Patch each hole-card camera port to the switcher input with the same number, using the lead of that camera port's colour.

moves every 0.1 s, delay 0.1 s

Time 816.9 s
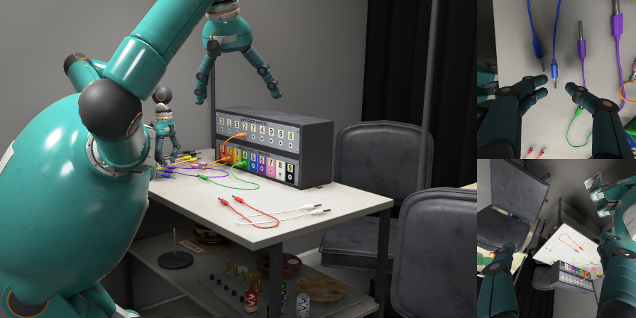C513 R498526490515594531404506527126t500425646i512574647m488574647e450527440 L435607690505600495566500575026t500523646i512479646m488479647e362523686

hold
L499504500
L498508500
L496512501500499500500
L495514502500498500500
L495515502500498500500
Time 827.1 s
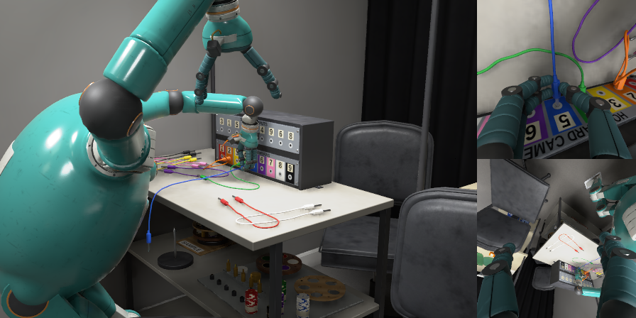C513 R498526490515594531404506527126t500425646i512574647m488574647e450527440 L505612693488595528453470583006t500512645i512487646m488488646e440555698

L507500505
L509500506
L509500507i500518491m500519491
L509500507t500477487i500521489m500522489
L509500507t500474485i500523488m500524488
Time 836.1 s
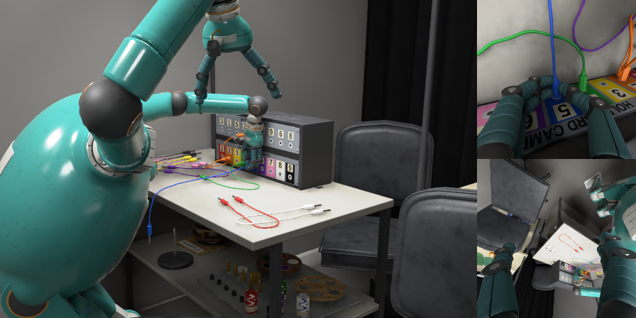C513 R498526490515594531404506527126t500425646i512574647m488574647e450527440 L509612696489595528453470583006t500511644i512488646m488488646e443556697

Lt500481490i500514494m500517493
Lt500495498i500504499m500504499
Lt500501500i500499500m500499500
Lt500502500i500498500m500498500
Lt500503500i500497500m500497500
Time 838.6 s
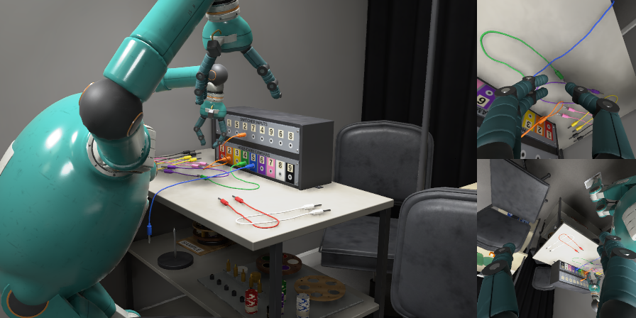C513 R498526490515594531404506527126t500425646i512574647m488574647e450527440 L471587674488599505401488505026t500522645i512479646m488479647e411538704

L479500528501464494500
L500502538502467495500
L511507532502474496500
L512515520501483497500
L508525509501492499500
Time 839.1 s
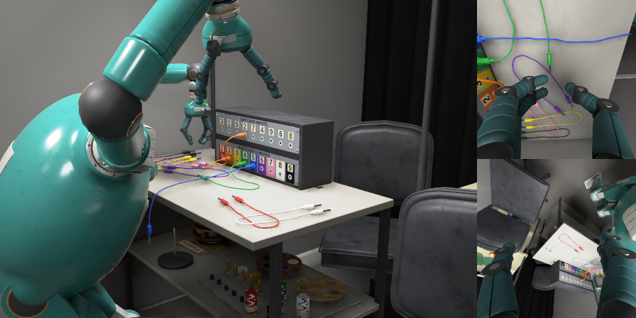C513 R498526490515594531404506527126t500425646i512574647m488574647e450527440 L463588687497600502416498446026t500522645i512479646m488479647e392534702

L503533503
L500535501
L499531500
L500520500
L500510500500500499500
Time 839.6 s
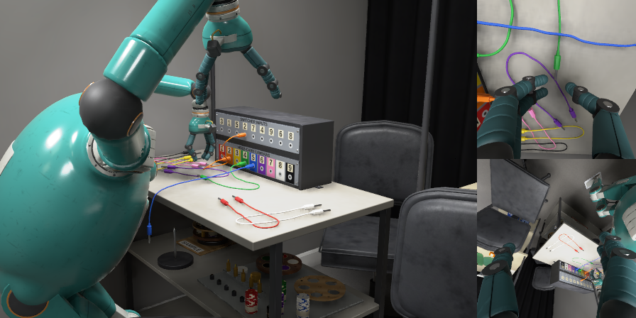C513 R498526490515594531404506527126t500425646i512574647m488574647e450527440 L465605689497600502420499440026t500522645i512479646m488479647e394536703

hold
hold
L501503498500501500500
L503508496500502500500
L506512492499503500500
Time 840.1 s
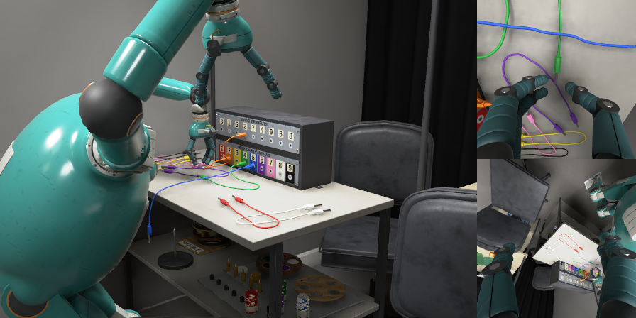C513 R498526490515594531404506527126t500425646i512574647m488574647e450527440 L465607689498600502420500440026t500522645i512479646m488479647e394536703

L508514489499505499500
L508515489499505499500
L506514491499504500500
L504513495
L501512498500501500500
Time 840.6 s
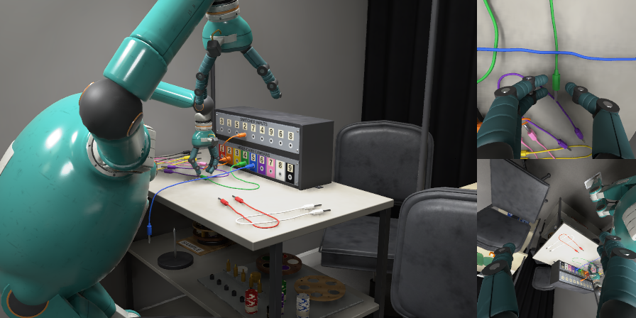C513 R498526490515594531404506527126t500425646i512574647m488574647e450527440 L469615684499600501416500446026t500522645i512479646m488479647e399540705

L500509500
L500505500
L500502500
hold
hold
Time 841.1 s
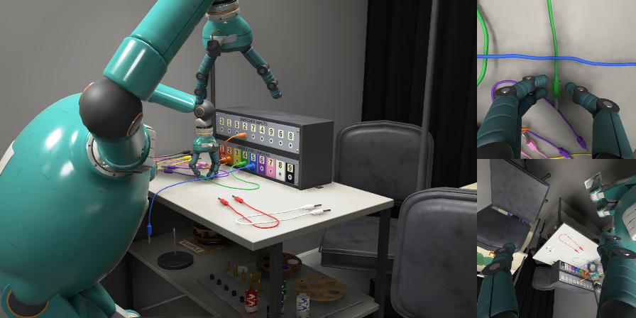C513 R498526490515594531404506527126t500425646i512574647m488574647e450527440 L469619684499600501415500447026t500522645i512479646m488479647e400541705

L500501500501500500500
L500501500502501501500t500497500i500503500m500504500
L500501500502501501500t500496500i500504500m500505500
Lt500496500i500504500m500505500
Lt500496500i500504500m500505500
Lt500496500i500504500m500505500
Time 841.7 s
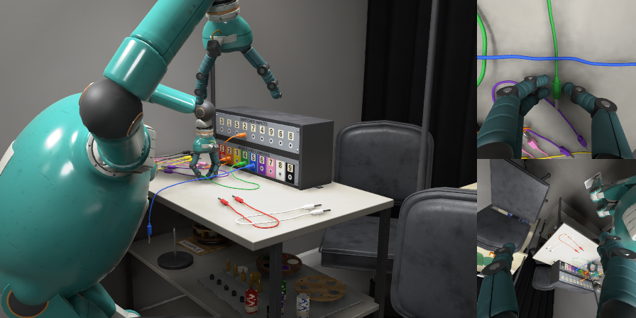C513 R498526490515594531404506527126t500425646i512574647m488574647e450527440 L469619684498600503415500448020t500519645i512482646m488483647e401542705

Lt500496500i500504500m500505500
Lt500496500i500504500m500505500
Lt500501500i500504500m500501499
Li500504500m500500499
Lt500494498i500503499m500506498
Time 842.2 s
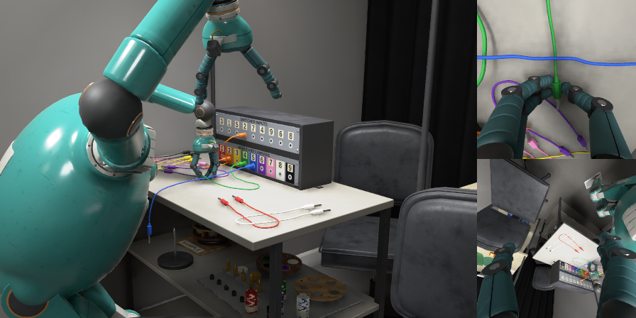C513 R498526490515594531404506527126t500425646i512574647m488574647e450527440 L469619684498600503415500448011t500515646i512487647m488487647e401542705

Lt500480492i500511495m500515494
Lt500471484i500519490m500523489
Lt500470482i500522488m500525487
hold
Li500522489
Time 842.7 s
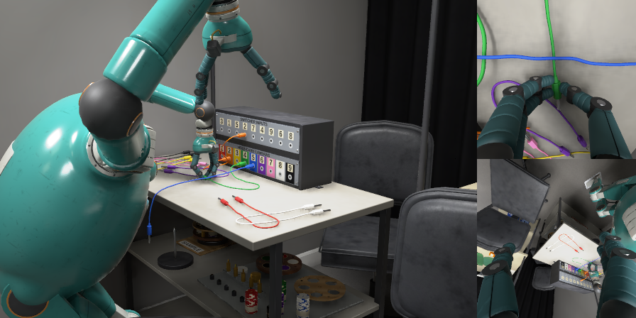C513 R498526490515594531404506527126t500425646i512574647m488574647e450527440 L469619684498600503415500448006t500512644i512489646m488489646e401542705

hold
hold
L500497500
L500493499
L500487498
L500481495500502500500
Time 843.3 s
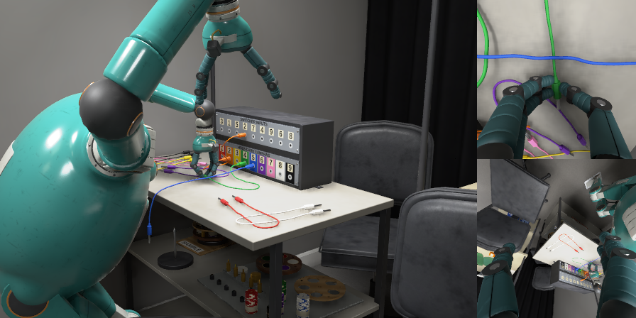C513 R498526490515594531404506527126t500425646i512574647m488574647e450527440 L469618683498600503415500448006t500512644i512489646m488489646e401541705

L501477488500508500500
L503476481500515500500
L509477477499521501500
L515477477499525501500
L521477481500527500500
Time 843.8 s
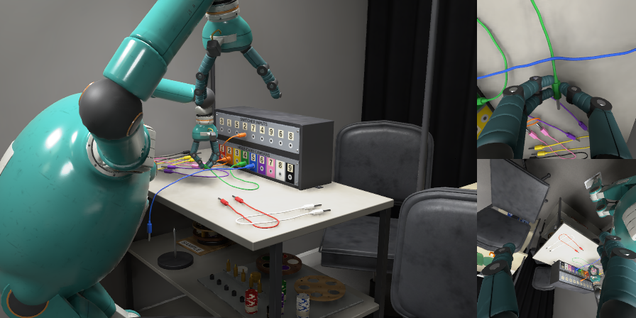C513 R498526490515594531404506527126t500425646i512574647m488574647e450527440 L470606676499600503406500467006t500512644i512489646m488489646e403540705

L526477486500528500500e530502498
L528477493500529500500
L529476499500528500500
L529477503500528500500
L528477506500528501500
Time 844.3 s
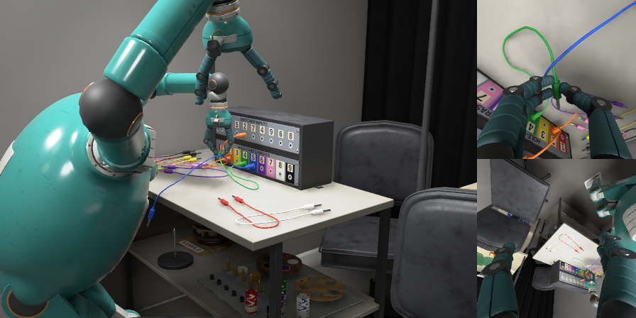C513 R498526490515594531404506527126t500425646i512574647m488574647e450527440 L484593670501600503402500519006t500512644i512489646m488489646e418542704

L527477509500528500500
L527479511500529500500
L526486513501529500500
L526494514501528500500e516500494
L523504513500525500500
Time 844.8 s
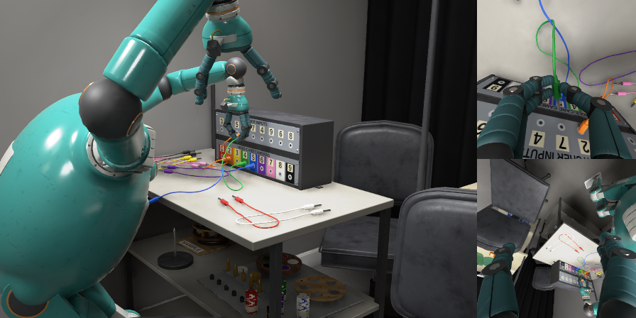C513 R498526490515594531404506527126t500425646i512574647m488574647e450527440 L498583674502600502423500563006t500512644i512489646m488489646e431543701

L518509511500521500500
L512508508501514500500
L506504504501507499500
L502501502500503499500
hold
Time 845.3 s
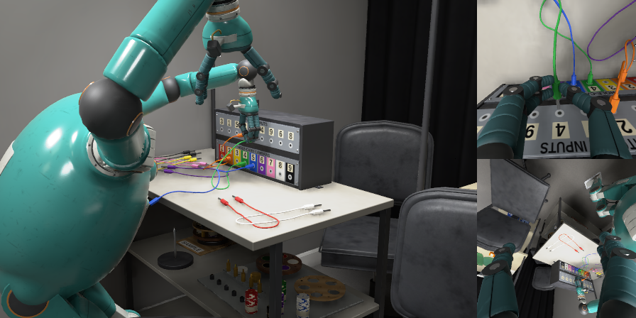C513 R498526490515594531404506527126t500425646i512574647m488574647e450527440 L508585680502600502451499587006t500512644i512489646m488489646e436544699

hold
hold
hold
L501500501
L503500502501499499500
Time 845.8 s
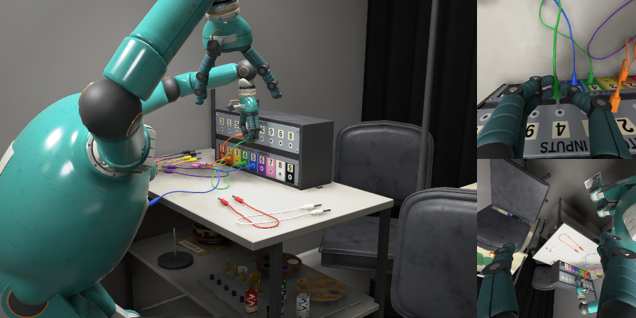C513 R498526490515594531404506527126t500425646i512574647m488574647e450527440 L508585680503600502452500588006t500512644i512489646m488489646e436544699

L504500503
L504500503
L503500503
L503500503
L504500503
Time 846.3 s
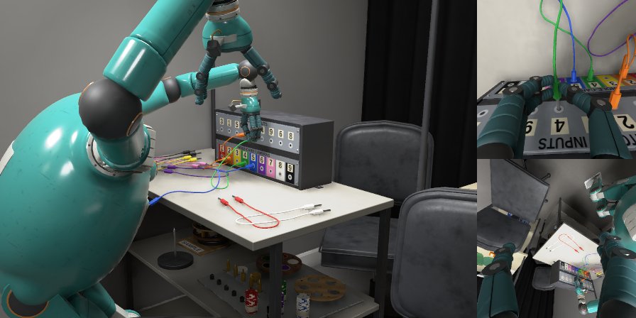C513 R498526490515594531404506527126t500425646i512574647m488574647e450527440 L510585682504600503452500588006t500512644i512489646m488489646e437544699

L504500503
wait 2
L500500500
hold
L501500500
L504500503
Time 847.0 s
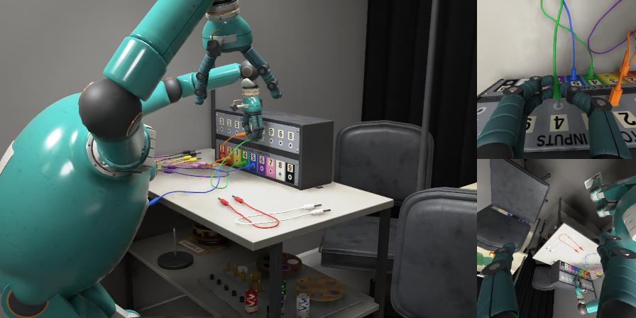C513 R498526490515594531404506527126t500425646i512574647m488574647e450527440 L512585683504600503452500588006t500512644i512489646m488489646e438545698

L507500505
L508500506
L509500507
L509501507
L510501508
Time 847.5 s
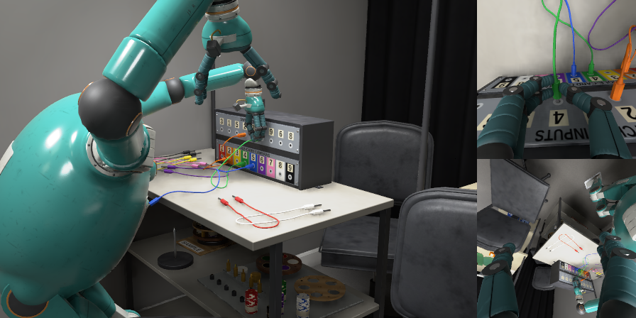C513 R498526489515594531404506527126t500425646i512574647m488574647e450527440 L514585685503600502452500588006t500512644i512489646m488489646e441545697

L511501508
L510501508501499499500
hold
hold
L507501506
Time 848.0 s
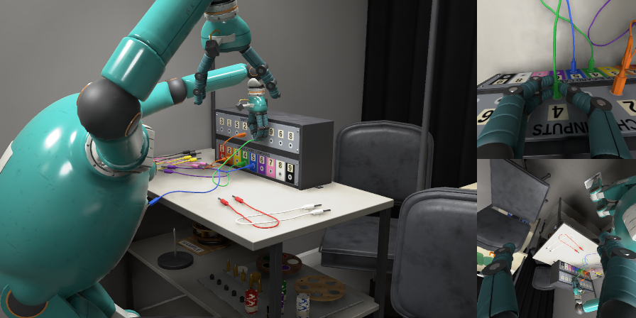C513 R498526489515594531404506527126t500425646i512574647m488574647e450527440 L516585687503600502452499588006t500512644i512489646m488489646e443545696

hold
L506501505
L503501502
L499501499
L498501499
hold
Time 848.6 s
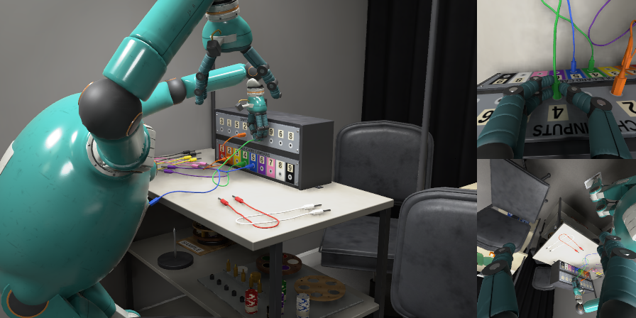C513 R498526490515594531404506527126t500425646i512574647m488574647e450527440 L516585687504600503452499587005t500512644i512489646m488489646e442545696

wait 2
Lt500480489i500515493m500518492
Lt500495497i500503498m500504497
Lt500506501i500494501m500494500
Lt500507501i500493501m500493500
L499500499t500507502i500493501m500493501
Lt500506501i500494501m500494501
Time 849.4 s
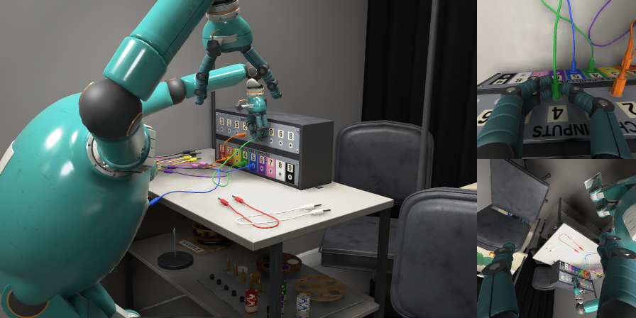C513 R498526490515594531404506527126t500425646i512574647m488574647e450527440 L516585686504600503451499587014t500516645i512485646m488485646e442545697

L500496500i500496500m500496500
L500492500
L498486501500499500500
L493482502500497500500
L480486506500490500500
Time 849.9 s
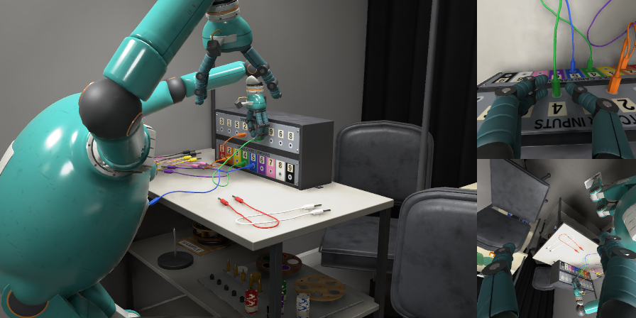C513 R498526490515594531404506527126t500425646i512574647m488574647e450527440 L515583686504600503451499587026t500522646i512479647m488479646e442544696

L468492509500482500500e471492512
L458497512500474500500e459493515
L453499514500468499500e454493514
L451500515500466500500e451492511
L451500514499465500500
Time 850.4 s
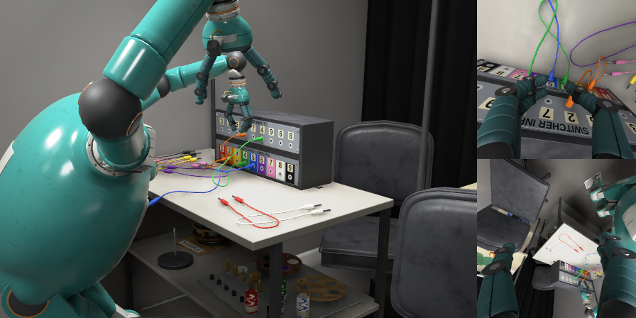C513 R498526490515594531404506527126t500425646i512574647m488574647e450527440 L500577691504600505426499567026t500522646i512479647m488479646e424540702

L451500514500465500500
L451502515500465500500
L451508515500465500500
L451514515500465500500
L451521515500465500500
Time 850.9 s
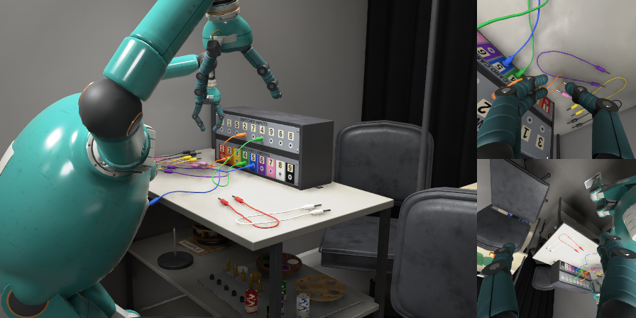C513 R498526490515594531404506527126t500425646i512574647m488574647e450527440 L470579700500600507400500500026t500522646i512479647m488479646e396535703

L451526515500465500500
L450529515500465500500e457489481
L451529515500465500500e461491480
L454529514500467500500e468490480
L458529513500471501500e476491483
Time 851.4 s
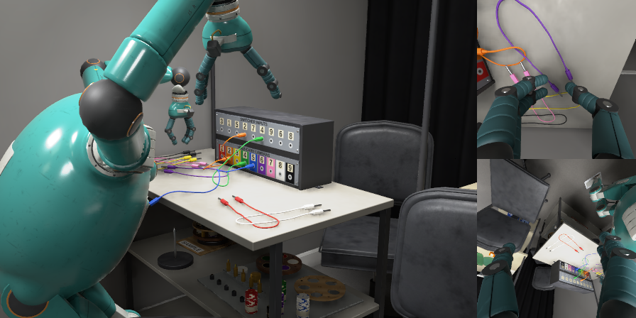C513 R498526490515594531404506527126t500425646i512574647m488574647e450527440 L443593708496600505422500438026t500522646i512479647m488479646e371528694

L470526509500479500500
L482523505501487500500
L492516503
L498508501
L500503500500500500500
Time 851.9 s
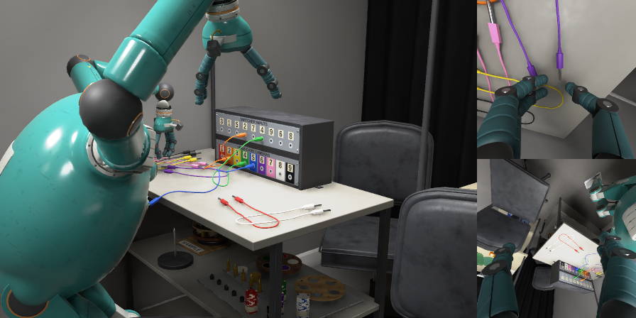C513 R498526490515594531404506527126t500425646i512574647m488574647e450527440 L429606712494600504448500415026t500522646i512479647m488479646e364525688

hold
hold
L501503499
L503507498
L506510495
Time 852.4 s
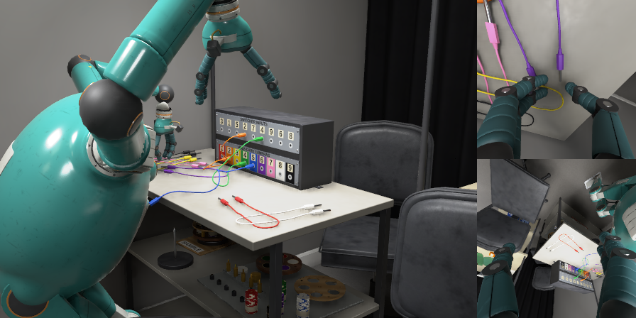C513 R498526490515594531404506527126t500425646i512574647m488574647e450527440 L429608712494600504448500415026t500522646i512479647m488479646e364525688

L508511493500499500500
L509512492
L510513492500499500500
L509513492
L506512494
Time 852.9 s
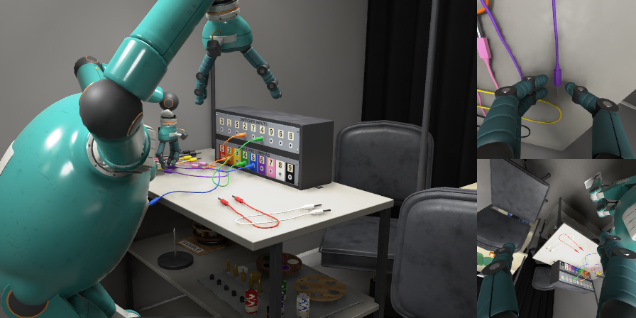C513 R498526490515594531404506527126t500425646i512574647m488574647e450527440 L433615708494600503449500414026t500522646i512479647m488479646e369526692

L503510497
L501509499
L501507500
L500504500500499500500
L500502500
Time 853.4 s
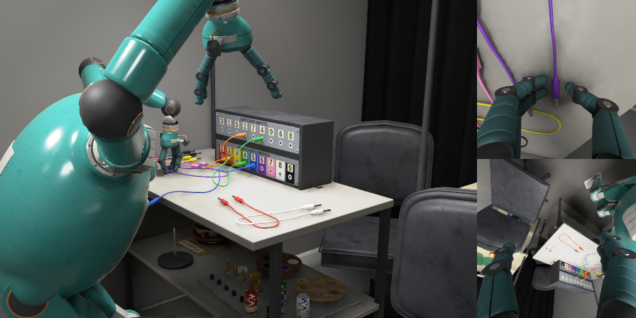C513 R498526490515594531404506527126t500425646i512574647m488574647e450527440 L435619706494600503449500414026t500522646i512479647m488479646e372527694

hold
Lt500495500i500504500m500504500
hold
Lt500495500i500504500m500505500
Lt500495500i500504500m500505500
Lt500495500i500504500m500505500
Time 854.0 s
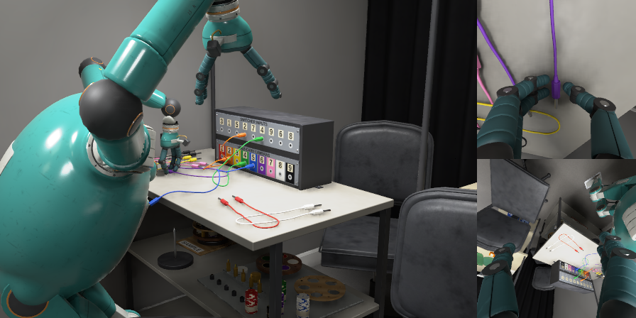C513 R498526490515594531404506527126t500425646i512574647m488574647e450527440 L435620706494600503450500413019t500518646i512482646m488482646e372527694

Lt500495500i500504500m500505500
Lt500495500i500504500m500505500
Lt500499500i500504500m500499500
Lt500498499i500501500m500501499
Lt500486494i500508497m500510496
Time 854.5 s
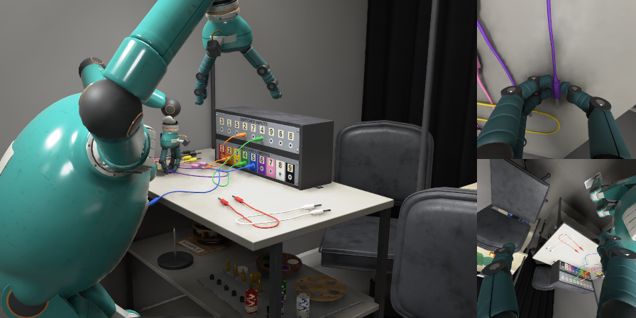C513 R498526489515594531404506527126t500425646i512574647m488574647e450527440 L435619706494600503450500413010t500514646i512486647m488487647e372527694

Lt500475487i500517493m500519492
Lt500469481i500523488m500525488
Li500523488
hold
hold
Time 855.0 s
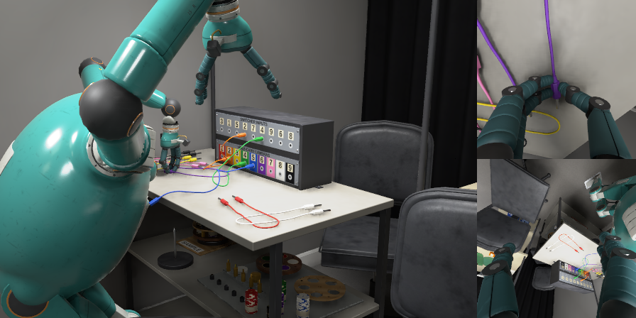C513 R498526490515594531404506527126t500425646i512574647m488574647e450527440 L435620706494600503450500413005t500511644i512488646m488488646e372527694

L499497500
L500491500
L502481498500501500500
L505473495499503501500
L511469485497510502500e500504502
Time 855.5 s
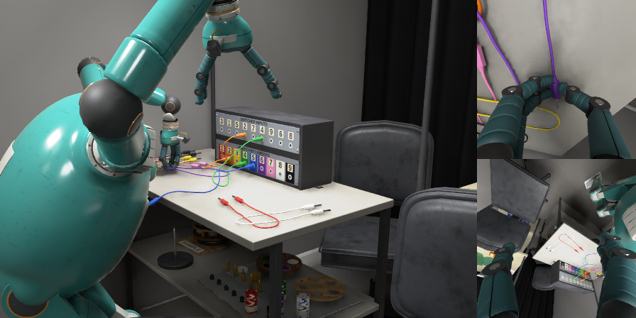C513 R498526490515594531404506527126t500425646i512574647m488574647e450527440 L435615706494600504449500414005t500510644i512488646m488488646e371527693

L518470475496518504500
L521478466495527506500
L522487461495533509500
L523494459496535510500
L524499459497535510500
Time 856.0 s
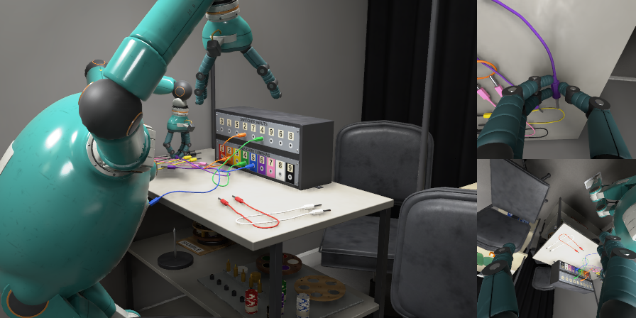C513 R498526490515594531404506527126t500425646i512574647m488574647e450527440 L443602692485599501421489440005t500510644i512488646m488488646e379530698

L526501460498536511500
L529501461499536511500
L530501461501536511500e574523503
L530502462502536511500e576519493
L532501464504536510500e574508483
